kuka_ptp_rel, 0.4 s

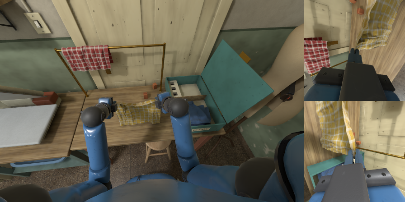R joints -17 5 140 0 -96 -90, 508 -83 307, 71 23 -66, 63 20 75, 11. L joints -7 2 143 -1 -97 -90, 507 165 307, 75 -8 -66, -65 8 -75, 2. Torso joints 711. Base. Head -6 53. Camera 104 -7 829, 60 -6 -79, -10 -100 0

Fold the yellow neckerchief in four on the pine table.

R: GRIP(1.4)
L: GRIP(0.3)
